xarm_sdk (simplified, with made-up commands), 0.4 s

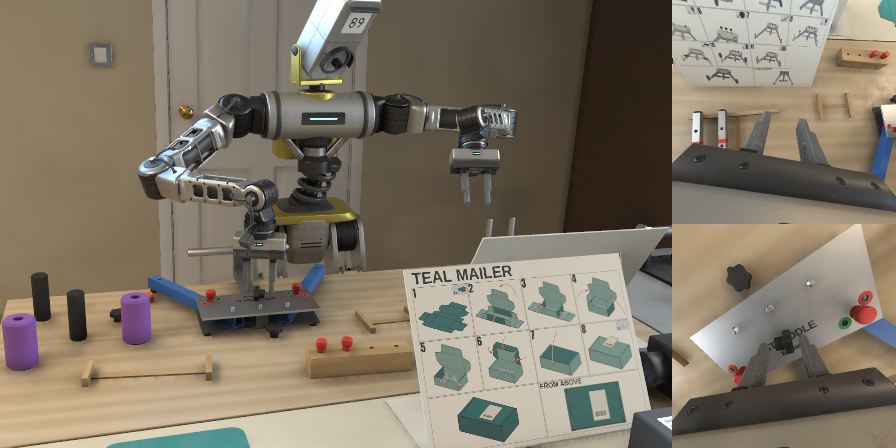R 446 -237 74, 0 0 -100, -31 -95 0, 42. L 457 275 253, 57 -15 -81, -26 -97 -1, 36. Base. Camera 1925 -550 670, -91 30 -28, 30 95 4
right.set_servo_cartesian([446.0, -236.9, 73.8, 179.9, 0.2, -18.3])
right.set_gripper_position(322)
left.set_servo_cartesian([456.9, 275.4, 253.1, -179.6, -35.9, -15.1])
left.set_gripper_position(280)
base.move(0.0, 0.0, 0.0)

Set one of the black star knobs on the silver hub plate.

right.set_servo_cartesian([445.7, -242.2, 105.2, 188.3, 3.1, -35.7])
right.set_gripper_position(345)
left.set_servo_cartesian([456.8, 275.5, 253.1, -179.6, -35.9, -15.1])
